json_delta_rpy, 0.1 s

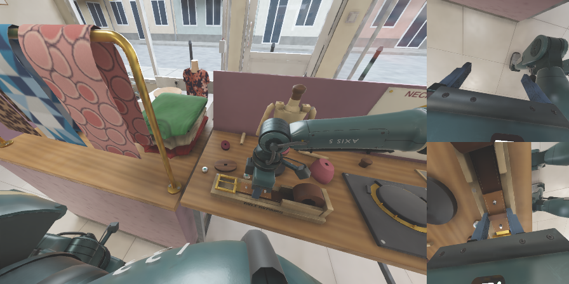R 380 -45 823, 0 -1 -100, -100 1 0, 37. L 105 340 607, -1 0 -100, -1 -100 0, 110. Base. Camera 111 22 1221, 73 19 -65, 26 -97 0

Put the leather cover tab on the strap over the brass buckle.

{"right": {"grip": 0.18}}
